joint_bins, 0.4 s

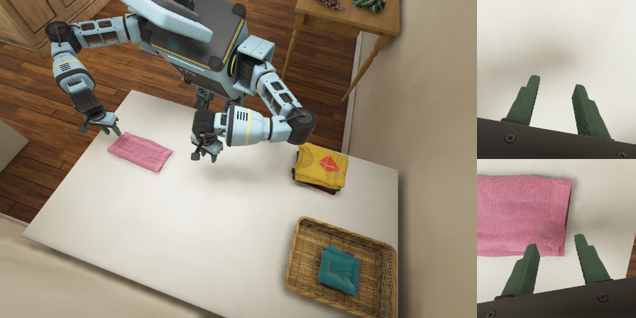R joints 123 47 -102 107 93 -79 41, 491 -217 84, -2 5 -100, 31 -95 -5, 43. L joints 127 56 -92 123 96 -93 59, 428 248 166, 2 2 -100, -12 -99 -3, 40. Torso joints 393. Base. Camera 776 510 969, -43 -17 -88, -45 89 5

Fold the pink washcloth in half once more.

120 127 129 122 124 136 156 99 129 142 130 120 133 125 139 92 128 128 128 128
